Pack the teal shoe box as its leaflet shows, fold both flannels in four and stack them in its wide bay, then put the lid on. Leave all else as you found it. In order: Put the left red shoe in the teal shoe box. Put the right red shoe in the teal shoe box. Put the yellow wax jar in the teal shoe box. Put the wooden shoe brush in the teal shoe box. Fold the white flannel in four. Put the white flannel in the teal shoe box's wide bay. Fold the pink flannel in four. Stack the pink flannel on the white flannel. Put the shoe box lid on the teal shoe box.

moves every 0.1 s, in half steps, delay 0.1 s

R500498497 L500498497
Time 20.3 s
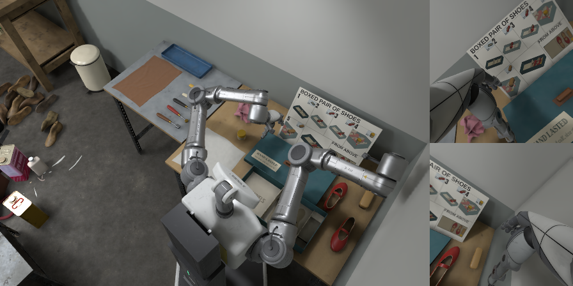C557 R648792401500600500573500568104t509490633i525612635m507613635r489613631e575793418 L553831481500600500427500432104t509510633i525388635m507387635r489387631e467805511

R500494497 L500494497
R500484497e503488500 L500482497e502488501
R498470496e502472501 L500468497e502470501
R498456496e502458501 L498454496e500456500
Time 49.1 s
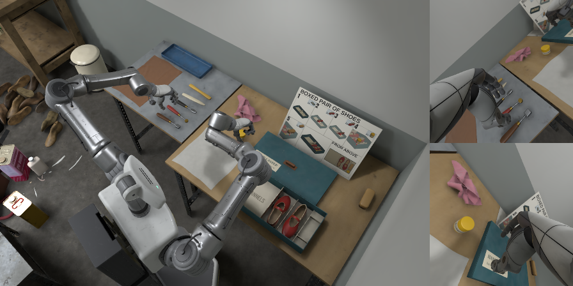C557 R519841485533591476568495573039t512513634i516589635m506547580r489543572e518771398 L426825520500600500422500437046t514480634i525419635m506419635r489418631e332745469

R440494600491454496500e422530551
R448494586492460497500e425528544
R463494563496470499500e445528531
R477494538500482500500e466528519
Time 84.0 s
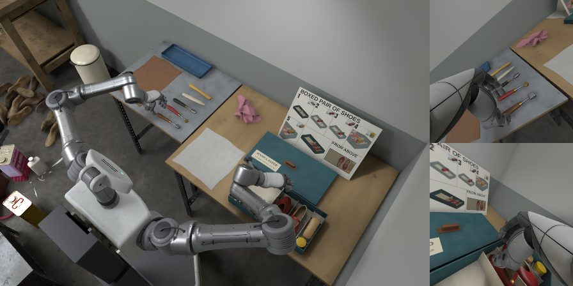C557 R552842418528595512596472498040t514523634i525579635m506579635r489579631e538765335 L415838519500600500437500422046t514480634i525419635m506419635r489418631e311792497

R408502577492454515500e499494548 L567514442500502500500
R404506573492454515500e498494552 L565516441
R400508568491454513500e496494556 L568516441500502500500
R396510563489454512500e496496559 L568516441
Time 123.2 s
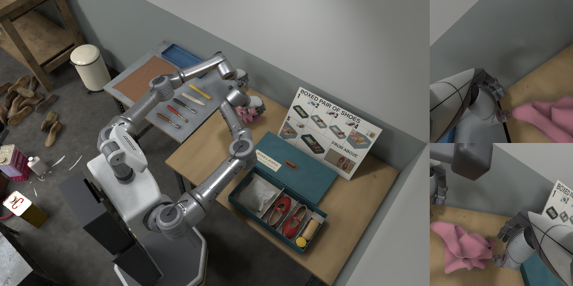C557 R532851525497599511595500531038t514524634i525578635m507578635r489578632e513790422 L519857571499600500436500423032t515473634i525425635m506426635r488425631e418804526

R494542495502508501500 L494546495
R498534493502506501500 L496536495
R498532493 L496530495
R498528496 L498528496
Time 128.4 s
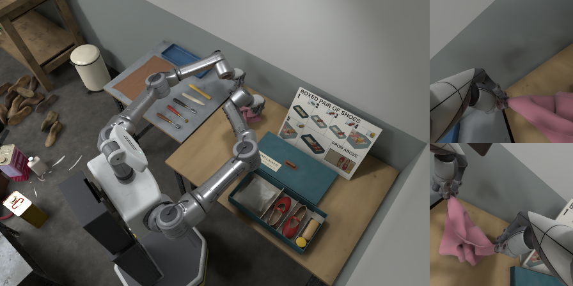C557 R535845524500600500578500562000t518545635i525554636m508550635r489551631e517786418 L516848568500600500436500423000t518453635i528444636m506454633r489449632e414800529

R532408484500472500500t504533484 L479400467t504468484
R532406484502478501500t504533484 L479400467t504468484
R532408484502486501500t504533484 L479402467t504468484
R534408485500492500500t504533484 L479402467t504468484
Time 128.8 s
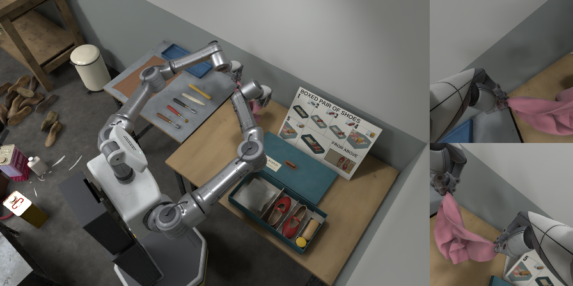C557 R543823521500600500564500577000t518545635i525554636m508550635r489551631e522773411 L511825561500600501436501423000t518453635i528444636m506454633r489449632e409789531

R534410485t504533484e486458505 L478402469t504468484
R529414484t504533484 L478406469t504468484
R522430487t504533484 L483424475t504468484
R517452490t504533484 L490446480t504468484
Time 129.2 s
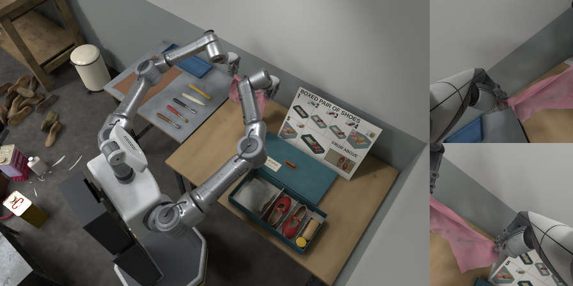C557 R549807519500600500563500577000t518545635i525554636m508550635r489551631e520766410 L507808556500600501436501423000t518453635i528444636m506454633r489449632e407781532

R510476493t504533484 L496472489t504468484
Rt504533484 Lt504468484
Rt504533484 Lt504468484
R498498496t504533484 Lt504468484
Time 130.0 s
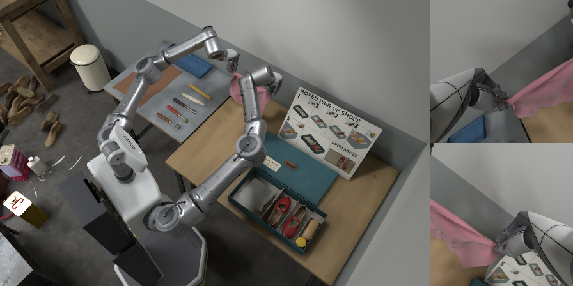C557 R551803518501600500564500577000t518545635i525554636m508550635r489551631e519764410 L507803555500600500436500423000t518453635i528444636m506454633r489449632e407778531

Rt504533484 Lt504468484
Rt504533484 Lt504468484
Rt504533484 Lt504468484
Rt504533484 Lt504468484
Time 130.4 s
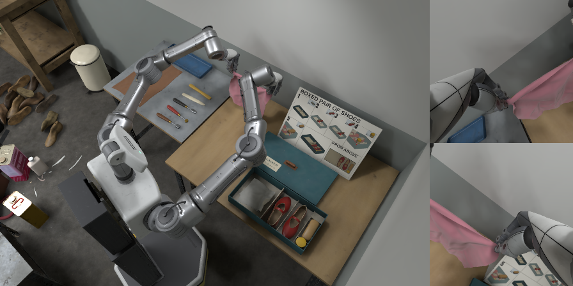C557 R551803518501600500564500577000t518545635i525554636m508550635r489551631e519764410 L507803555500600500436500423000t518453635i528444636m506454633r489449632e407778531

Rt504533484 Lt504468484
Rt504533484 Lt504468484
Rt504533484 Lt504468484
Rt504533484 Lt504468484
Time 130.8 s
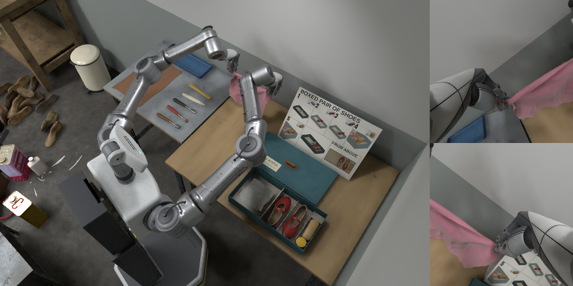C557 R551803518501600500564500577000t518545635i525554636m508550635r489551631e519764410 L507803555500600500436500423000t518453635i528444636m506454633r489449632e407778531

R489506484t504533484 L489506484t504468484
R472520464t504533484 L472520464t504468484
R457532443t504533484 L457532448t504468484
R449540435t504533484e542506437 L448538436t504468484e460532513
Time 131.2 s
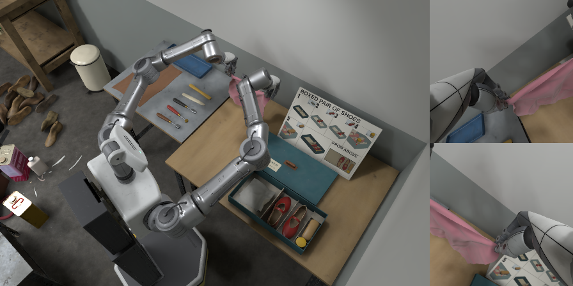C557 R546807512501600500564499577000t518545635i525554636m508550635r489551631e525764402 L502807549500600501436501423000t518453635i528444636m506454633r489449632e401780534

R446546432498500503500t504533484e535508443 L444544434496500502500t504468484
R446550435495500506500t504533484e527512453 L446550435494500505500t504468484
R448554436492500507500t504533484e523516459 L448554436492500507500t504468484
R449556437491500508500t504533484e520518463 L449554437491500508500t504468484
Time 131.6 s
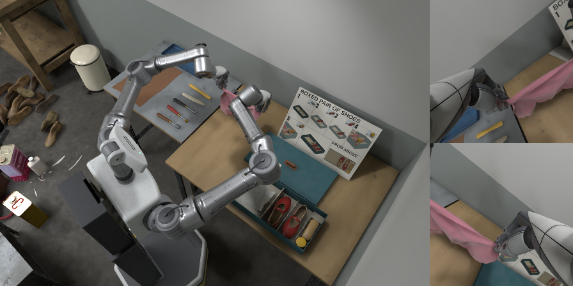C557 R536816500500600499564501577000t518545635i525554636m508550635r489551631e531765392 L492816536499600499436498423000t518453635i528444636m506454633r489449632e394785536

R448556436490500510500t504533484e517518470 L449554437490500510500t504468484
R449554437490498510500t504533484 L448556439488500509500t504468484
R449554437490498510500t504533484 L448556439488500509500t504468484
R448552436488500509500t504533484 L448552436490500510500t504468484
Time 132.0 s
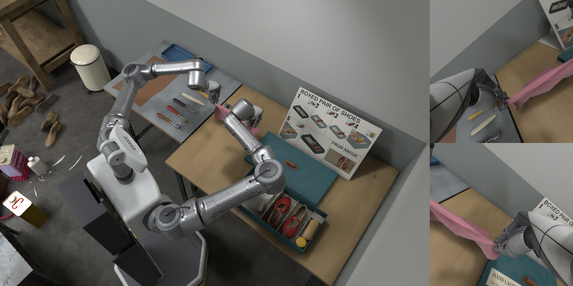C557 R524830485493599492563511577000t518545635i525554636m508550635r489551631e536769383 L480830522493599491437489423000t518453635i528444636m506454633r489449632e386791537

R446550432488500509500t504533484 L447546433490500510500t504468484
R444544431490500510500t504533484e508512479 L444542431490500510500t504468484
R444538431490500510500t504533484e508506476 L444536431488500509500t504468484
R441534431488500509500t504533484 L443534433488500509500t504468484
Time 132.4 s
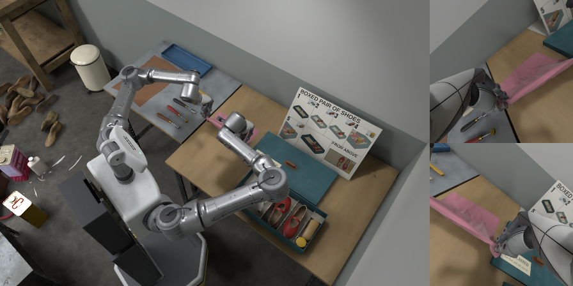C557 R514839473488598486562519576000t518545635i525554636m508550635r489551631e538771378 L470839509488598485438481424000t518453635i528444636m506454633r489449632e383794537

R448530439488500509500t504533484 L448530439490500510500t504468484
R461522451492500507500t504533484 L460522453492500507500t504468484
R475514467494500505500t504533484 L477514468494500505500t504468484
Rt504533484 L489506484t504468484
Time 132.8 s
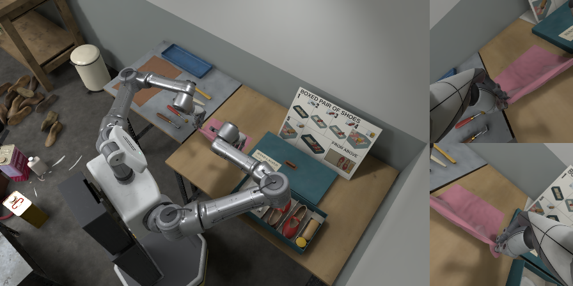C557 R504845460483596479561527574000t518546635i525554636m508550635r489551631e540773374 L460845497483596479439473426000t518453635i528443636m506454633r489449632e381798537

Rt504533484 Lt504468484
R498498499t504533484 Lt504468484
Rt504533484 Lt504468484
Rt504533484 Lt504468484
R500500497t504533484 Lt504468484
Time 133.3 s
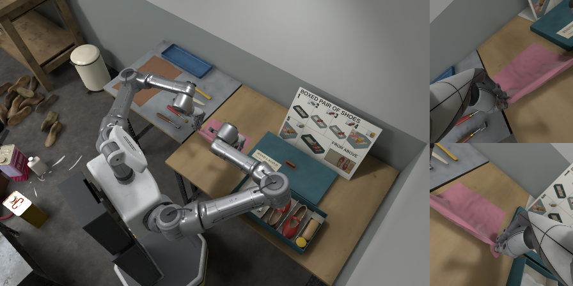C557 R503845460483596478561528574000t518546635i525554636m508550635r489551631e540773374 L459845497482596478439472426000t518453635i528443636m506454633r489449632e381798537

R500500500t504533484 L498498499t504468484
Rt504533484 Lt504468484
Rt504533484 L498500499t504468484
Rt504533484 Lt504468484
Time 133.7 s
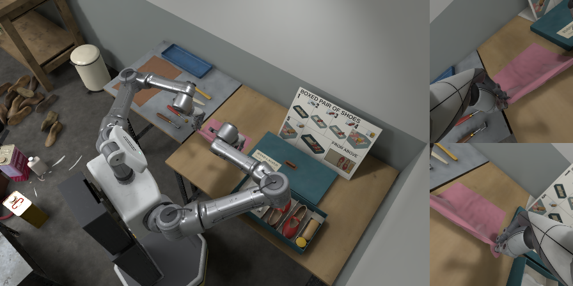C557 R503845461483596478561528574000t518546635i525554636m508550635r489551631e540773374 L459845497482596478439472426000t518453635i528443636m506454633r489449632e381798537

Rt504533484 Lt504468484
R501498498503500500500t504533484 L500498500503500500500t504468484
R510498513510500493500t504533484 L508496513510500493500t504468484
R520498527518500486500t504533484 L517496528518500486500t504468484
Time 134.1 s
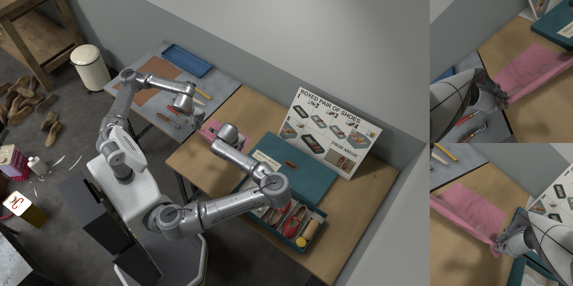C557 R504845461483597480561526575000t518546635i525554636m508550635r489551631e540773374 L460845497483596480439474425000t518453635i528443636m506454633r489449632e381798537

R526502542523500479500t504533484 L523500539523500479500t504468484
R532506551524500478500t504533484 L528506546524500478500t504468484
R537518555520500483500t504533484e498536523 L531518553520500483500t504468484
R540532557514500491500t504533484e497534525 L535530556514500488500t504468484
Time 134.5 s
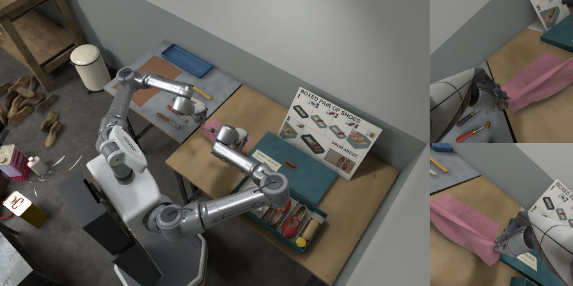C557 R511847473498600496563504577000t518545635i525554636m508550635r489551631e540780377 L466847509497600497436496423000t518453635i528443636m506454633r489449632e378798537

R541542558508500496500t504533484 L535540556t504468484
R540546557t504533484 L534546555t504468484
R533544552t504533484 L530544550t504468484
R531544545t504533484 L527544545t504468484
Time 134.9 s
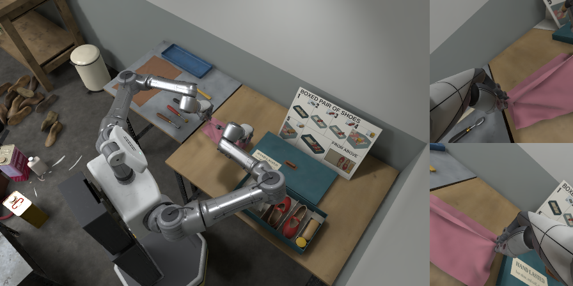C557 R519857486499600499563502577000t518545635i525554636m508550635r489551631e538787385 L474857521499600499436499423000t518453635i528443636m506454633r489449632e378803537

R529544539t504533484 L524544538t504468484
R527542535t504533484 L522542534t504468484
R521538528t504533484 L517538528t504468484
R516530522t504533484e489520522 L512530524t504468484
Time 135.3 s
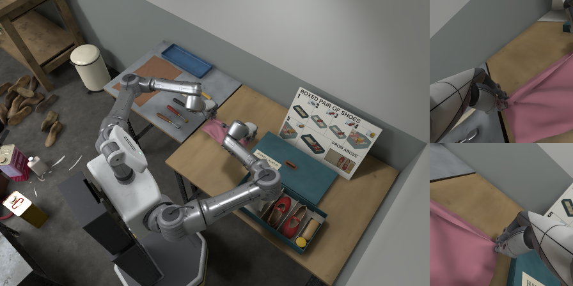C557 R525866494499600499563501577000t518545635i525554636m508550635r489551631e535794391 L479866529499600499436499423000t518453635i528443636m506454633r489449632e379807536

R509516512502500497500t504533484 L506516512t504468484
Rt504533484 Lt504468484
Rt504533484 Lt504468484
Rt504533484 Lt504468484
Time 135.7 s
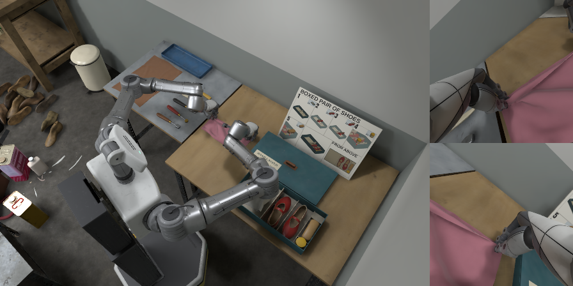C557 R526868496500600499563500577000t518545635i525554636m508550635r489551631e534795392 L480868531500600499436499423000t518453635i528443636m506454633r489449632e379808536

Rt504532484i495482491r500501500 Lt504469485i492521491
R501496498t502520491i498493497m499500498r500508501 L500498500t502481491i495511495m501494500r500493501
Rt498496498i500511501m499517501r500518502 L501496498t498506498i497493499m501480503r500478502
R500494497t497482500i499520500m500523501r500526501 L500494497t497520500i497480500m501467505r500477500
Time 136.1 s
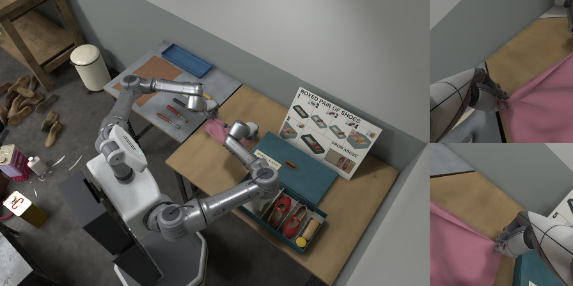C557 R526868496501600500563500577000t518546634i526556636m508552635r489555631e534795392 L480868531500600500437500423000t518452634i528442637m506452632r489445632e379808536

R500494497t496474500i500523499m499525501r500518500 L500492497t496525501i498484498m501472504
R500492497t496477501i499518499r500509499 L500492497t496524501i499483499m500486500r500492498
R500490497t498489500i500507499m499508500r500505499 L500490497t498511500i500492500m500494499r500494499
R500474497t500498500 L500472497i500496500m500497499
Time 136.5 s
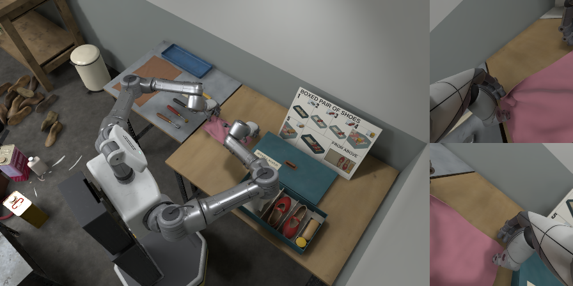C557 R526867496501600500563500577042t514521634i525581635m507579635r489577632e534794392 L480867531500600500437500423041t514478634i525420635m507422635r488423631e379807536

R498456499502496501500i500499500m500501500 L499454492500502500500t500499500r500497500
R490450503502478501500t500501500 L496450475502514501500t500499500
R482456507499456502500 L495458456502526501500e496490502
R478468509500440503500 L494470441502538501500
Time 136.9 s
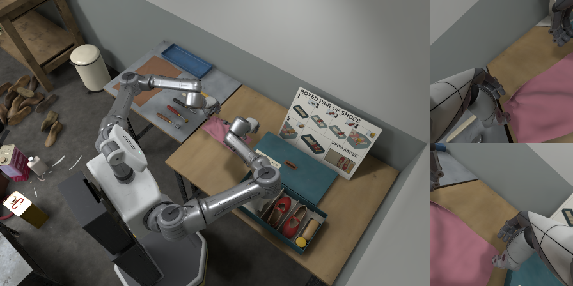C557 R524858497500600500550500587042t514522634i525580635m506580635r489580631e536788390 L479858526500600501429500429042t514478634i525420635m507420635r488420631e378803537

R476480512502430504500e501466496 L494480431502544501500
R475486514502424504500e495460506 L492484427502548501500
R474484515500424503500e488464523 L492488427502548501500
R471486519500424503500e483484532 L498490429502548501500
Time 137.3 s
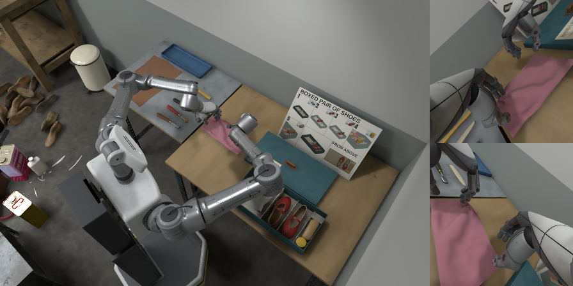C557 R519855500498600499498501600042t514522634i525580635m506580635r489580631e535781391 L478855512499600503410500457042t514478634i525420635m507420635r488420631e376802537

R469488522502424504500e482516541 L508490432500548500500
R461492526502424504500 L521494436500548500500
R454494528499424504500 L531494441502548501500
R453496527498430503500 L538496449502544501500
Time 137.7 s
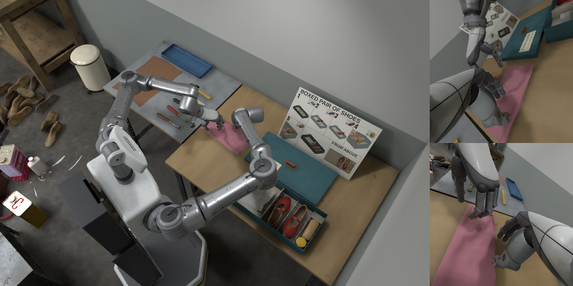C557 R511853506498600498445500583042t514522634i525580635m506580635r489580631e530787401 L482853498500600505400500492042t514478634i525420635m507420635r488420631e381802537

R454498525498438503500 L538498456500540500500
R463498520499452502500 L531498465500530500500
R474498511499466502500 L522498477500520500500
R488498503499482502500 L511498486498510499500
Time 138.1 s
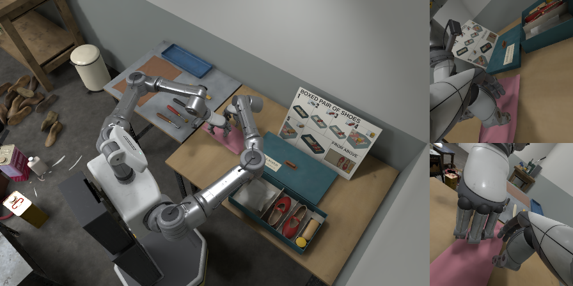C557 R504853511497600496420500560042t514522634i525580635m506580635r489580631e522793412 L488853492500600506401499513042t514478634i525420635m507420635r488420631e388803536

hold
hold
hold
R500518500501506498500e495508506 L502520507500502500500
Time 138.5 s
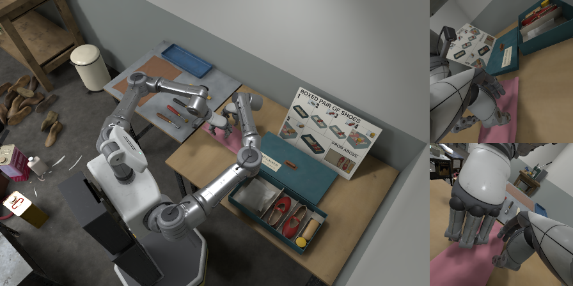C557 R503853511497600496417500556042t514522634i525580635m506580635r489580631e519794415 L489853491501600505401500516042t514478634i525420635m507420635r488420631e389804536

R500540503501510498500e494516505 L504542518502506501500
R502550504500512500500 L503552522502508501500e494518498
R502550504500512500500 L504552521501508498500e501462506
R502542501500508500500 L502544517501506498500e512428507
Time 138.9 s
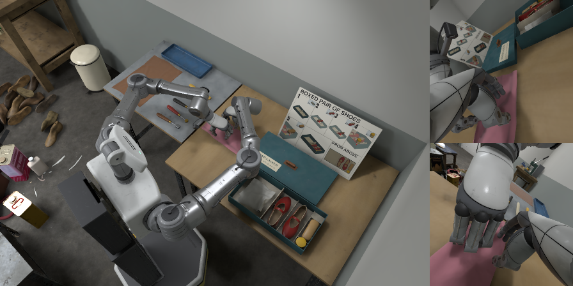C557 R503862512497600495421500561042t514522634i525580635m506580635r489580631e518797416 L490862495500600505402499521042t514478634i525420635m507420635r488420631e388807535

R500530497501504498500 L502530511500504500500e520428503
R498524496501502498500 L499524504e516466499
R500520497 L499520502e508496499
R498512499 L498512499
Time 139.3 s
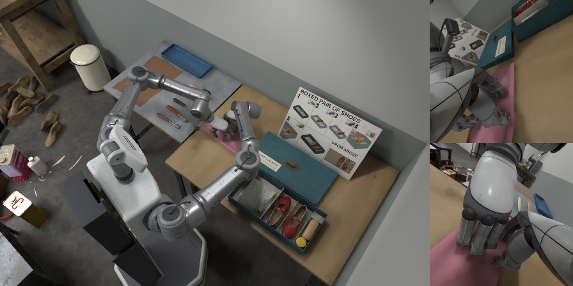C557 R503869513497600496423500564041t514522634i525580635m506580635r489580631e517801416 L491869497501600505403499523042t514478634i525420635m507420635r488420631e391794536

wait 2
Rm500502501
Rt500502500i500499500m500500501r500499500 Lt500498500r500501500
Rt501505500i500495500m500496501r500495500 Lt501495500i500504500m500504500r500505500
hold
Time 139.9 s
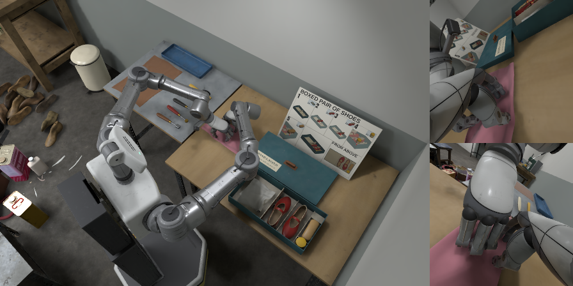C557 R503869513497600496423500564039t514522634i525578635m507578635r489579631e517802416 L491869497501600505403500523041t514477634i525420635m507421635r488422631e391794536

Rt501505500i500495500m500496501r500495500 Lt501495500m500504500r500505500
Rt501505500i500495500m500496500r500495500 Lt501495500i500504500m500504500r500505500
Rt501505500i500495500m500496500r500495500 Lm500504500r500505500
Rt501505500i500495500m500496501r500495500 Lt501495500i500504500m500504500r500505500
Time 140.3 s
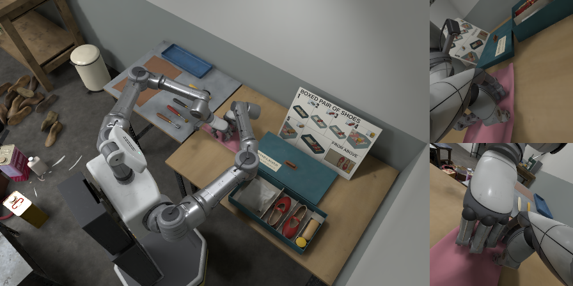C557 R503869513497600496423500564030t515526634i525572635m507573635r489573631e517802416 L491869498501600505403500523033t515473634i525423635m507426635r488427631e391794536

Rt501505500i500495500m500496501r500495500 Lt501495500i500504500m500504500r500505500
Rt501506500i500495500m500496501r500495500 Lt501495500m500504500r500505500
Rt501505500i500495500m500496500r500495500 Lt501495500i500504500m500504500r500505500
Rt501506500i500494500m500496501r500495500 Lt501495500i500504500m500504500r500505500
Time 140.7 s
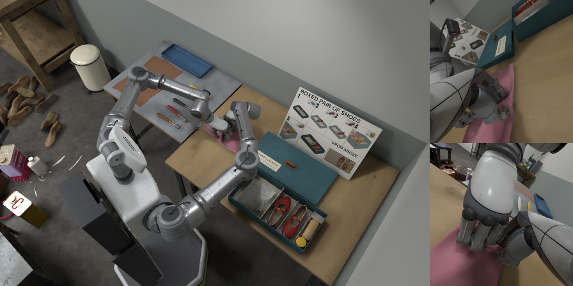C557 R503869513497600496423500564019t515531635i525566636m507567635r489566631e517802416 L491869498501600505403500523025t515469635i525426635m507431635r489434631e391794536

Rt501506500i500494500m500496501r500495500 Lt501494499i500504500m500505500r500505500
Rt501506500i500494500m500496501r500495500 L498506496500500500500t501494499i500504500m500505500r500505500
Rt501506500i500494500m500495500r500495500 Lt501495500i500505500m500505500r500505500
Rt501506500i500494500m500495500r500495500 Lm500505500r500505500
